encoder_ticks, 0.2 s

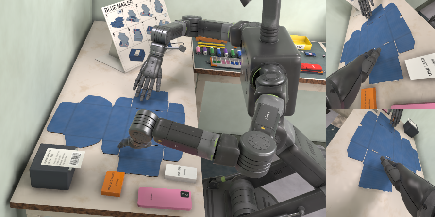R joints 83 41 -73 111 84 -73 -4, 446 -83 845, -5 -15 -99, 32 93 -16, 27, tips 55 104 75, 27 141 100, 5 151 106, -17 145 98, -40 123 85. L joints 82 76 -72 92 110 -78 -60, 455 403 843, -4 15 -99, -29 95 15, 30, tips 56 -104 74, 27 -144 97, 5 -153 101, -18 -145 97, -39 -120 88. Torso joints 191. Base. Camera 407 1360 1694, 0 -84 -55, -99 -5 9
2998,2517,1220,3315,2999,1217,2007,27,55,104,75,27,141,100,5,151,106,-17,145,98,-40,123,85,2982,2910,1234,3090,3302,1164,1363,30,56,-104,74,27,-144,97,5,-153,101,-18,-145,97,-39,-120,88,191,0,0,2048

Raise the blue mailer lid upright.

2980,2517,1212,3312,2981,1232,2001,27,55,103,75,26,143,98,4,154,101,-17,145,98,-39,123,86,2965,2910,1227,3088,3300,1185,1352,29,56,-104,74,27,-143,97,5,-154,102,-17,-144,98,-40,-122,85,191,0,0,2048
